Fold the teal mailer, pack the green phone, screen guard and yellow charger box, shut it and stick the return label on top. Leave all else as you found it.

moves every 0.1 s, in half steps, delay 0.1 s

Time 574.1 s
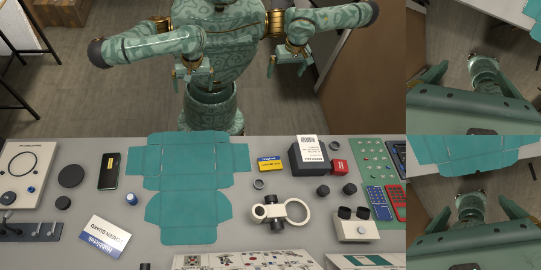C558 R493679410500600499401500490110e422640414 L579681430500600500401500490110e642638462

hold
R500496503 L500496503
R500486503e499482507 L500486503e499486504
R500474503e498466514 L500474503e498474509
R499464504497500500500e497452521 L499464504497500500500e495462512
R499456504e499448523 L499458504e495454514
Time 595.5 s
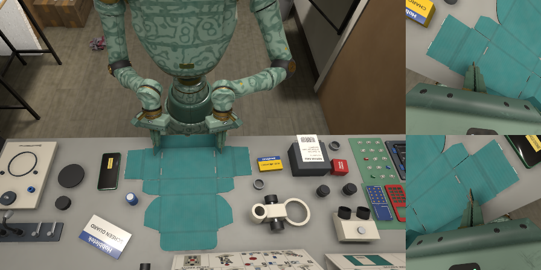C558 R457716373501590457403511522002e414690450 L517716371501591458404490475002e576674434

R530504505504418538500 L460508512501584463500
R530506511504418538500 L460510518501584463500
R528508514504420538500e479478457 L463512524499582465500
R524510518504422538500 L468514528501582466500
R521510521502424537500 L472516531499580467500
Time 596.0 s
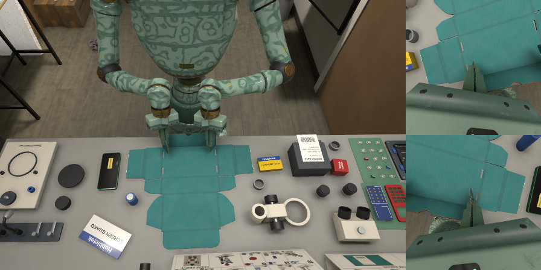C558 R465716375501590457417477450002e407685439 L507717373502591458415524547002e573670425

R518510522502430534500 L479516532501572472500e502484483
R514510520503438530500 L485514532501560474500e503486484
R510508516504456522500 L492512525502542483500
R505506512502478513500 L497506516501522493500
R500502503503512497500 L505500497502484513500
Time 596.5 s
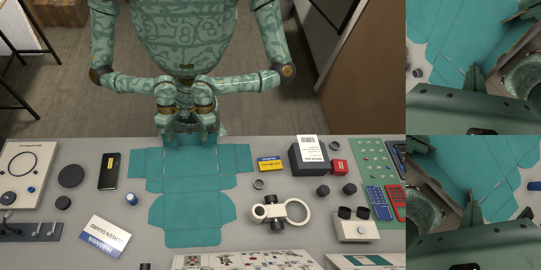C558 R469718379501590457464460416002e403681432 L502719380503590457463540584002e571667421

R494498492503546481500 L512492481502448528500
R486496482501570469500 L521490473502428537500
R482494481499580465500e518518531 L527490476500420540500
R478494483498582463500e518518534 L531492480500418540500
R474496485499582465512e521518537 L533494484501420538512
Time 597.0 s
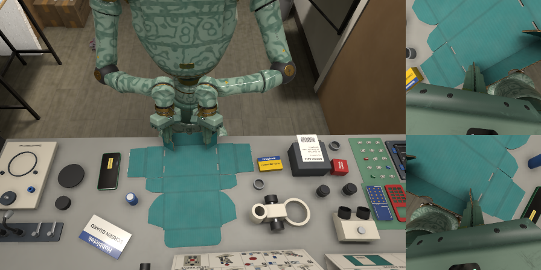C558 R467717377501591458426473438002e407684437 L506717376502591458423528558002e573669424

R474496490499576467500e521518537 L532498491501426535500
R479494497498564472514 L531494495500436530515
R485482505497548479500 L523484504500454521500
R489472512498532487500 L516472512500468516500
R495462517500516494500 L508462518499484507500
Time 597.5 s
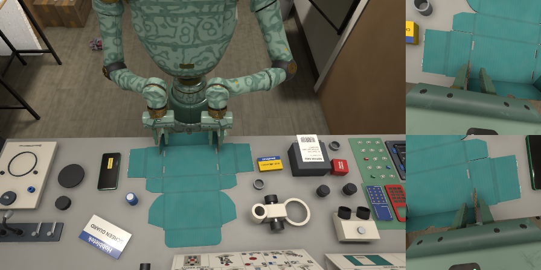C558 R461715375501591458400499494028e412688446 L514715374501591459400502501028e576673432

R495456514501504499493 L501456517501496501515
R483460483513500501500 L482466490511500499500
R470472444523498501491 L463480460524502500519
R459494416533498502500e540472412 L451494441533504499500
R450508408536498502495 L446502434535504499520
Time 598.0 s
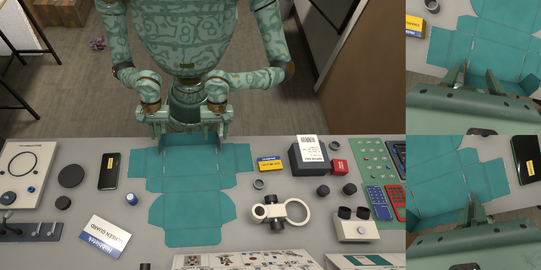C558 R457705372501594466400501501012e421688444 L512707373501594466400498494062e572672427

R450512408537498501500 L446508434537504501500
R452518412535496499495 L448514438534504501508
R458538418527498500500 L457536452526504501500
R463558427516500500500 L471558466517502502500
R470560447 L485562484
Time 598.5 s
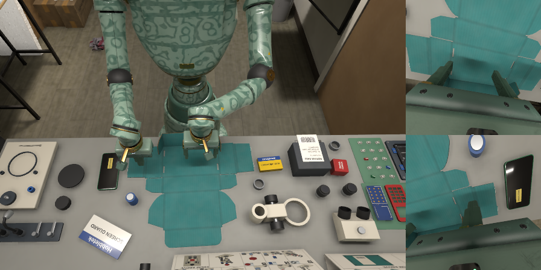C558 R446711348501600498400501498000e424673417 L499711356500600497400500497090e549662410

R478552465 L497550495500500500500
R489530482 L501530501
R495510493
R499502499
hold
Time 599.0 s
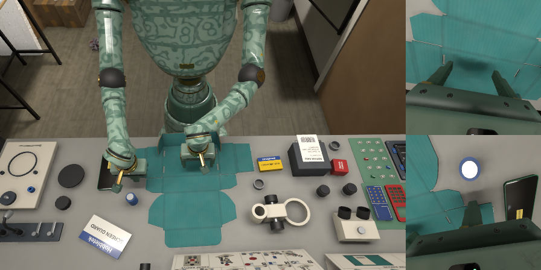C558 R441721340500600501400500498000e422666410 L497721354500600500400500497090e542662410

R501504499 L501504501
R511520491500496500500 L507526501500498500500
R520536483500494500500 L514546502500496500500
R516532488499496501500 L511544499
R508520497 L506530500
